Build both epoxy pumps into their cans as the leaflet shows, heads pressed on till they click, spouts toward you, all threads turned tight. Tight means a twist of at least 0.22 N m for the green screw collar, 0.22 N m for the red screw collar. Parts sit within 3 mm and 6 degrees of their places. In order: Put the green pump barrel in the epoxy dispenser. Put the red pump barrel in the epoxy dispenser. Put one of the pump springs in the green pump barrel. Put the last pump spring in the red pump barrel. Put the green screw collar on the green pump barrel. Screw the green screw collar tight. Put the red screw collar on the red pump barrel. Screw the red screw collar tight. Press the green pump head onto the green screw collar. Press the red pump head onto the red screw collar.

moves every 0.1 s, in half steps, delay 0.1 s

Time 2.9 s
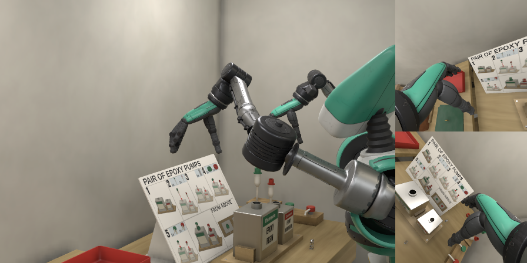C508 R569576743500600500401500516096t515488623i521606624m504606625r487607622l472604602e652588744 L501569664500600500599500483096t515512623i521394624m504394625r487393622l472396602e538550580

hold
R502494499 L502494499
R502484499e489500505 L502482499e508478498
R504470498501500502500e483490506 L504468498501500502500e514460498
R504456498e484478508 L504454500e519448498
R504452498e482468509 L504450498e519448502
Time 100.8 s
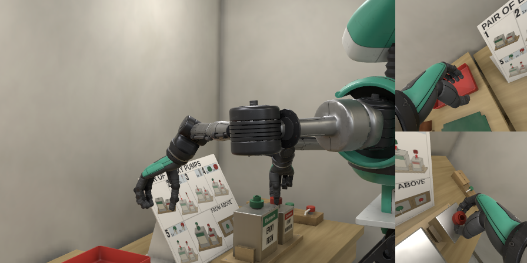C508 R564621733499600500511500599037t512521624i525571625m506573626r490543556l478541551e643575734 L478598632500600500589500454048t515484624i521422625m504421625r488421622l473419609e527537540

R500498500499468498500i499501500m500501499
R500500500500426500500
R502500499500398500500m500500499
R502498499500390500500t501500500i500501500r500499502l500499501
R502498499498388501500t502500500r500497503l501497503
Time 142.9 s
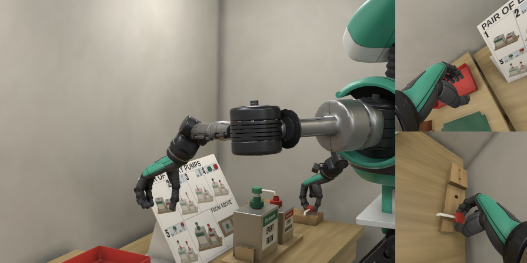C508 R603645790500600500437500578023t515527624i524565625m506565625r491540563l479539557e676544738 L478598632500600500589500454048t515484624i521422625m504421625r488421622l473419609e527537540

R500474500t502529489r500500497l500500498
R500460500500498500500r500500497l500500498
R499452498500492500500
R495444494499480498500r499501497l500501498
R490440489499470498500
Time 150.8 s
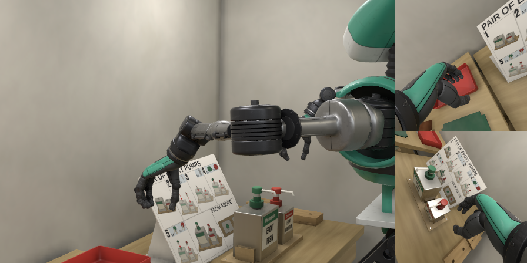C508 R580590746500600500400500492039t514520624i524573625m506574625r490540566l479539560e685531732 L478598632500600500589500454048t515484624i521422625m504421625r488421622l473419609e527536540

R500500500
hold
hold
hold
hold
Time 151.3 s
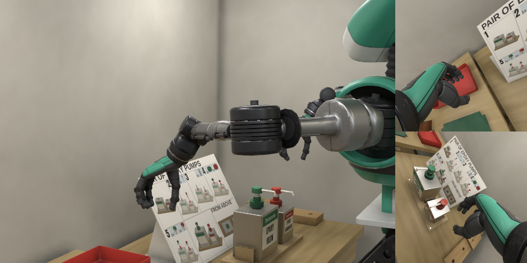C508 R580590746500600500400500492039t514520624i524573625m506574625r490540566l479539560e685531732 L478598632500600500589500454048t515484624i521422625m504421625r488421622l473419609e527536540

hold
hold
hold
hold
hold
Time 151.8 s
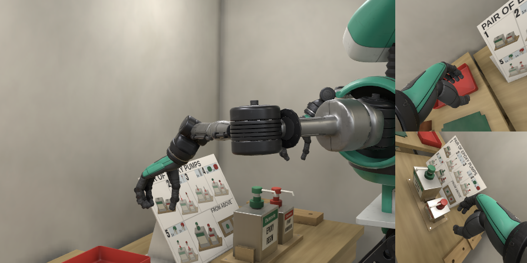C508 R580590746500600500400500492039t514520624i524573625m506574625r490540566l479539560e685531732 L478598632500600500589500454048t515484624i521422625m504421625r488421622l473419609e527536540

done
